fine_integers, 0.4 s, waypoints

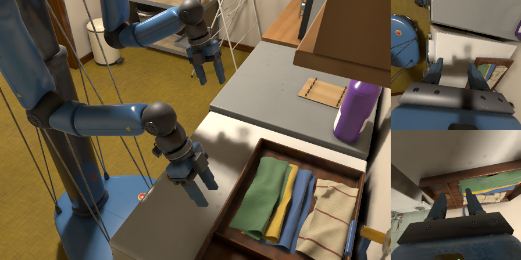R 569 -172 969, 53 -1 -85, 1 100 0, 46. L 406 212 1022, 34 0 -94, 94 -1 34, 60. Base. Camera 760 -614 1610, -33 66 -67, 89 45 0
56851,-17188,96909,112,25820,-64,4608,40590,21243,102175,20367,20243,3617,5975,0,0,0

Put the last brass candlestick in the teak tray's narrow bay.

43979,-8546,96024,97,25851,-34,4608,40608,21211,102191,20367,20241,3619,5975,0,1,-2
